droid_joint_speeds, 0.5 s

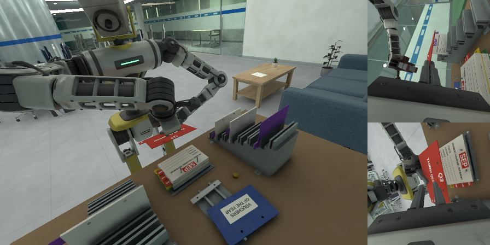R joints 99 21 -105 83 -42 84 -24, 375 -16 246, -55 27 -79, 79 -11 -60, 22. L joints 38 45 -106 120 -98 -51 -154, 303 -6 169, 60 -77 21, 29 -3 -96, 1. Torso joints 465. Base. Camera 795 -216 544, -71 45 -54, 59 80 -11

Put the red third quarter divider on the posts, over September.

[-0.15, 0.09, -0.20, 0.45, -0.48, -0.89, 0.07, 0.80, -0.09, 0.00, -0.02, -0.05, 0.43, -0.01, 0.04, 1.00, -0.005, 0.000, 0.000, 0.000]
